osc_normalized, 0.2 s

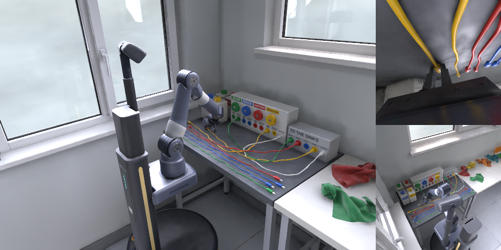R 460 176 16, 14 66 -74, -98 21 0, 14. Base. Camera -577 -1112 812, 51 75 -42, 81 -59 -6

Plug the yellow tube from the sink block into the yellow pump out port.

[-0.001, -0.002, 0.015, 0.000, 0.000, 0.000, 1.00, 0.000, 0.000, 0.000]
